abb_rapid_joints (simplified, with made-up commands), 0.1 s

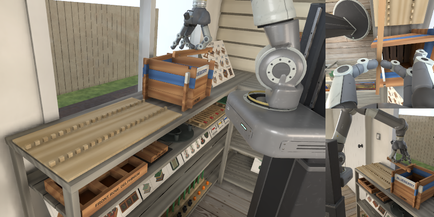R joints 23 17 -59 104 -7 80 -63, 203 -457 297, 0 1 -100, 69 -72 -1, 5, tips 0 -17 159, 30 104 173, 0 12 161, -30 99 175. Torso joints 791. Base. Camera 434 618 448, -9 -92 -39, -100 7 6
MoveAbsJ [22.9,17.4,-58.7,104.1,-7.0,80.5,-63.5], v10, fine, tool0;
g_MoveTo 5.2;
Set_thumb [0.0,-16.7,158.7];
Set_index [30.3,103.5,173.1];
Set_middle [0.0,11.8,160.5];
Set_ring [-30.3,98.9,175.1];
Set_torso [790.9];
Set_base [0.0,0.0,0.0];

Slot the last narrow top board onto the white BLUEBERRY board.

MoveAbsJ [33.3,22.2,-54.8,99.7,-3.8,80.9,-78.3], v500, fine, tool0;
g_MoveTo 0.0;
Set_thumb [0.0,-9.9,154.7];
Set_index [30.3,108.3,169.8];
Set_middle [0.0,2.7,155.2];
Set_ring [-30.3,98.8,175.2];
